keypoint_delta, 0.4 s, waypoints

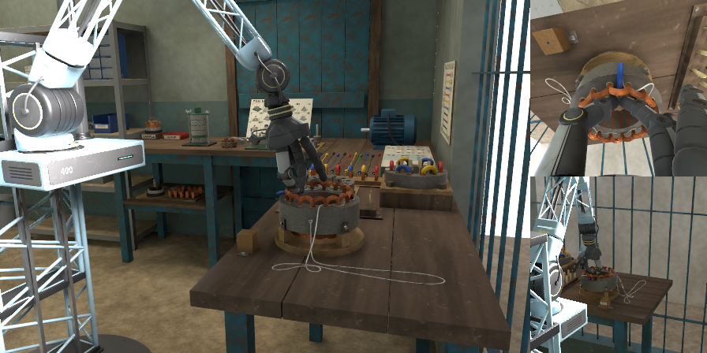R 76 270 1070, 22 97 -5, 48 -7 87, 0, tips 0 -12 175, 30 108 170, 0 10 177, -30 95 177. Base. Camera 406, -1 22 98, 100 3 0

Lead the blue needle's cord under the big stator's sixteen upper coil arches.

R498499500497501496502500504t500499500i500500500m500502500r500501500 B500500500
